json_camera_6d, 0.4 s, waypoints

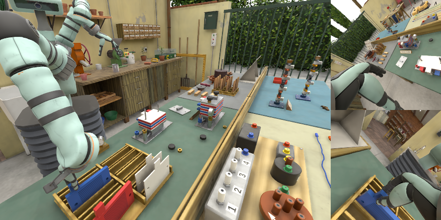R -285 232 481, 3 90 43, -82 -22 53, 6, tips 14 28 106, 19 47 107, 8 47 106. L -318 -319 873, 1 90 44, -86 24 -46, 81, tips 13 10 103, 18 -89 104, 3 -90 105. Base. Camera 537, -3 -90 -44
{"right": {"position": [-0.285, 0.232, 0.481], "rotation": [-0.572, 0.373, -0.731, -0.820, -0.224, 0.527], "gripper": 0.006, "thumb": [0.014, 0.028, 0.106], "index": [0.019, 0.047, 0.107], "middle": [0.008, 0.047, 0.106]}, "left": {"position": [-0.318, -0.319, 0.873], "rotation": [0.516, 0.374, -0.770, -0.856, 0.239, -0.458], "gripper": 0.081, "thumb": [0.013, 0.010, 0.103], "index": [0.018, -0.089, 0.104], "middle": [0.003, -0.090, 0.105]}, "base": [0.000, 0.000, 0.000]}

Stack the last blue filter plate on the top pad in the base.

{"right": {"position": [-0.276, 0.183, 0.472], "rotation": [-0.593, 0.376, -0.712, -0.803, -0.208, 0.559], "gripper": 0.000, "thumb": [0.014, 0.057, 0.094], "index": [0.017, 0.033, 0.101], "middle": [0.005, 0.034, 0.099]}, "left": {"position": [-0.317, -0.319, 0.873], "rotation": [0.516, 0.374, -0.770, -0.856, 0.238, -0.458], "gripper": 0.081, "thumb": [0.013, 0.010, 0.103], "index": [0.018, -0.089, 0.104], "middle": [0.003, -0.090, 0.105]}, "base": [0.000, 0.000, 0.000]}
